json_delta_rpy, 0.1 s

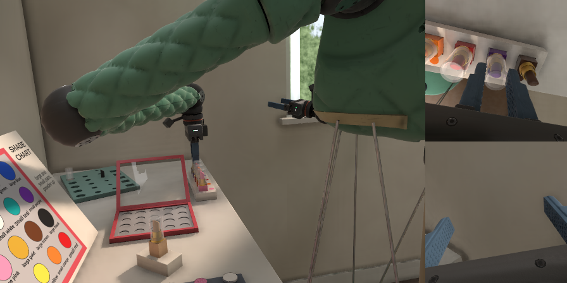R 509 -449 1004, 99 -2 17, -2 -100 1, 110. L 596 11 864, -1 0 -100, 71 -70 -1, 25. Base. Camera -110 883 1155, 57 -79 -20, -82 -58 -5

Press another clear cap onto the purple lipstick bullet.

{"left": {"position": {"x": -0.2, "y": -0.4, "z": 4.2}, "grip": 0.15}}
